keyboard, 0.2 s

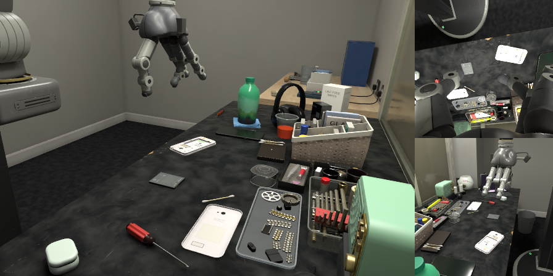R -104 130 734, 0 100 0, 57 0 82, 73, tips 0 -57 176, 30 123 158, 0 40 169, -30 123 158. Camera 1089, 1 34 94, 100 -4 0

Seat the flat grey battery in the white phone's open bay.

> d2 f8 s11 e16 x12 thumb 0 6 -4 middle 0 -3 -4
